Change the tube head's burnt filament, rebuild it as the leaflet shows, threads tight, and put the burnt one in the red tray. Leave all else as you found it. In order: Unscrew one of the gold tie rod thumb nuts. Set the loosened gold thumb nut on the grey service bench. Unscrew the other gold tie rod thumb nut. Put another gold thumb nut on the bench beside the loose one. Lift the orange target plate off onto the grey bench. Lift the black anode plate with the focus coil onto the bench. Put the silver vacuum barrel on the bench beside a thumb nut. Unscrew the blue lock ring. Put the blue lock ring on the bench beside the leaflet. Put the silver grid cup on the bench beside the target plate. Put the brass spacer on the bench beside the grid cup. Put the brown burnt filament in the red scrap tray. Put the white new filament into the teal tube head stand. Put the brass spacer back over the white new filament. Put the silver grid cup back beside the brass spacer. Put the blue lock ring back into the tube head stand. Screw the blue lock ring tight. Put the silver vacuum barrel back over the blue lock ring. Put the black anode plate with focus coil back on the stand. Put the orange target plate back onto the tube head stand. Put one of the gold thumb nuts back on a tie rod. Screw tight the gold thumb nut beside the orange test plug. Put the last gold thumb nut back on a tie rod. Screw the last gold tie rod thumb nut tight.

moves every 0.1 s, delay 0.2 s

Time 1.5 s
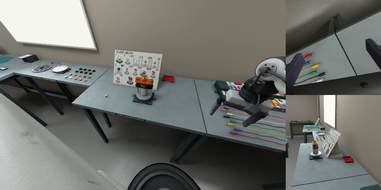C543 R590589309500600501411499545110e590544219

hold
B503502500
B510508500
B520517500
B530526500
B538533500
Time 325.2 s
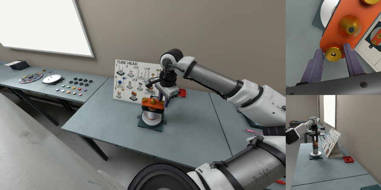C543 R525593333500600500444500583035e591553273

R500500500499440500500e501501500
R500500500499440500500e500499500
R500500500499440500500e500500501
R500500500500443500500
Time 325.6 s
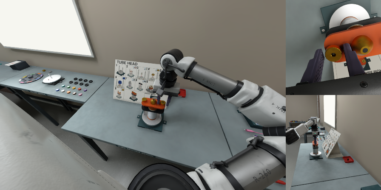C543 R525593333500600500400500504035e591553273

R500500500500462500500
hold
hold
hold
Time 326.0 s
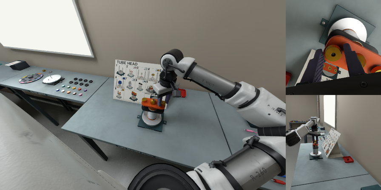C543 R525593333500600500412500452035e591557275

R500500500500501500464
R500500500500502500500
R500500500500504500500
R500500500500510500500
R500500500500528500500e498485493
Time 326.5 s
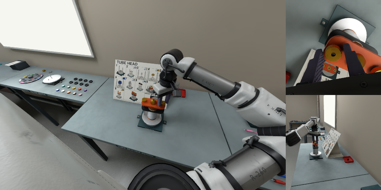C543 R525593333500600500412500453035e591557275

R499500500500546500500
R500501500500557500500
R500501500500559500500
R500501500500560500500e496484492
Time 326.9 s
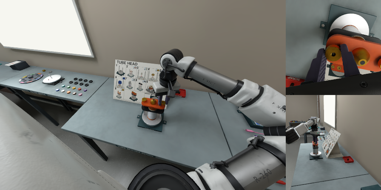C543 R525593333500600500401500486026e591552273

R500501500501560500500e498491494
R500501500501560500500e500499498
R500501500501559500500e500502501
R500501500500559500500e500500500
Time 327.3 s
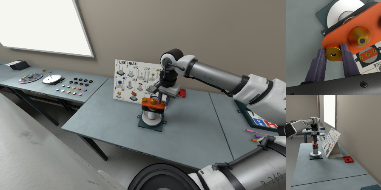C543 R525593333500600500422500563026e589544269

R500501500500560500500e501502501
R500501500501560500500e500499499
R500501500501560500500e500501500
R500501500501560500500e500501500
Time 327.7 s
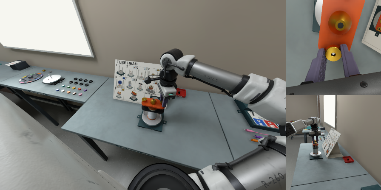C543 R525593333500600500493500600026e589544269

R500501500500560500500e500500500
R500501500500559499500e501502501
R500501500500559499500e500500500
R500501500500560499500e501501500
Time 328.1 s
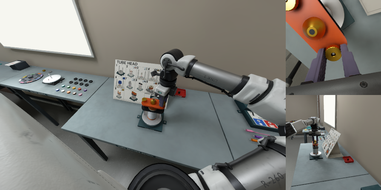C543 R525593333500600500576500565026e589544269

R500501500501560499500e500500500
R500501500501560499500e500498499
R500501500500559499500e500500501
R500501499500560500500e500500500
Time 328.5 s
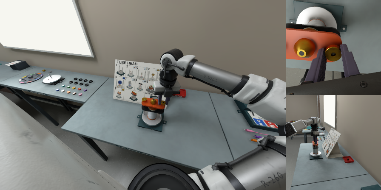C543 R525593333500600500599500489026e589544269

R500501500500560500500e500501501
R500501500500560500500e500501501
R499501500500559500500e500499500
R499501500500559500500e500502501
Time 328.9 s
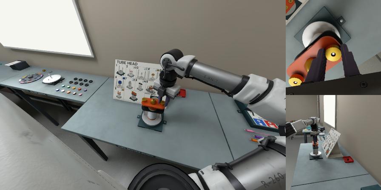C543 R525593333500600500568500426026e589544269

R500501500500556500500e499497498
R500501500500537500500
R500501500500516500500
hold
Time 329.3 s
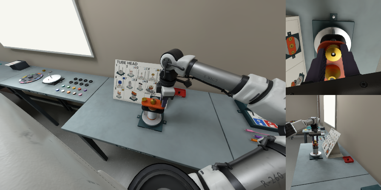C543 R525593333500600500494500400026e589544269

hold
R499501500500498500510
R499501500500492500509
R499501500500473500500
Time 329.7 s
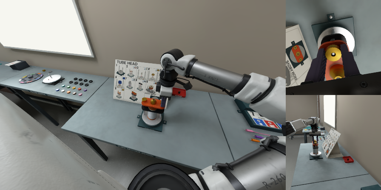C543 R525593333500600500480500402026e589543269

R500501500500454500500e507524510
R500500500500442500500
R500500500500440500500
R500500500500440500500e502511505
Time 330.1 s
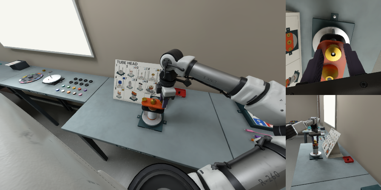C543 R525594333500600500532500405035e591550272

R500500500500440500500e500500500
R500499500500440500500e499498500
R500500500500440500500e499497499
R500500500500440500500e500502501
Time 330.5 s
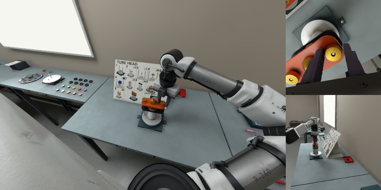C543 R525593333500600500592500460035e591553273

R500500500500440500500e500499499
R500500500500440500500e500502501
R500500500500440500500e500499499
R500500500500440500500e500503502
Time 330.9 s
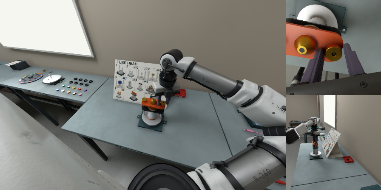C543 R525593333500600500595500531035e591553273

R500500500499440500500e500500500
R500500500499440500500e500498499
R500500500500440500500e500499499
R500499500500440500500e500497498
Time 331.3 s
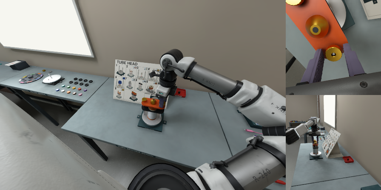C543 R525593333500600500542500591035e591554273

R500500500500440500500e501504501
R500500500499440500500e500500500
R500500500499440500500e500502502
R500500500500440500500e500497498
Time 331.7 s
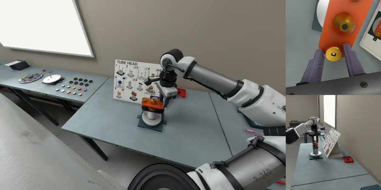C543 R525593333500600500452500588035e591554273

R500500500500440500500e500497498
R500500500500440500500e500500500
R500500500499440500500e500501501
R500500500499440500500e500504503
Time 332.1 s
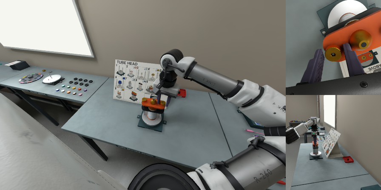C543 R525593333500600500406500535035e591553273

R500500500500443500500
R500499500500462500500
R500500500
hold
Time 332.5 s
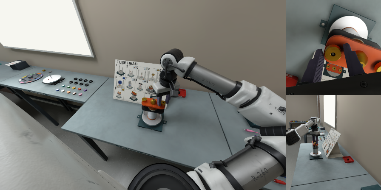C543 R525593333500600500410500457035e591555274

hold
R500500500500501500465
R500500500500502500500
R500500500500504500500
R501500500500510500500
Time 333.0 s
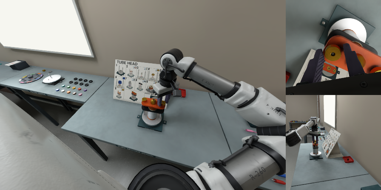C543 R525593333500600500412500453035e591557275

R501500500500528500500e498485493
R500500500500546500500
R500500500500557500500
R500500500501560500500
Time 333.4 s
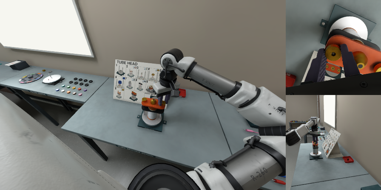C543 R525593333500600500405500468026e591555274

R500500500501560500500e496483492
R500500500500560500500e497491496
R500500500500559500500e499498500
R500500500500559500500e500501501
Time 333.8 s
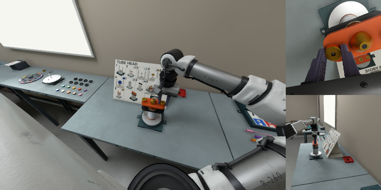C543 R525593333500600500416500555026e589545269

R500500500500560500500e500499500
R500500500500560500500e500501501
R500500500501560500500e500500499
R500500500501560499500e500500500
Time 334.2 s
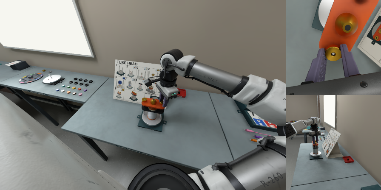C543 R525593333500600500473500596026e589545269

R500500500500560500500e500500500
R500500500500559500500e500498499
R500500500501560500500e501502500
R500500500500560499500e500499500
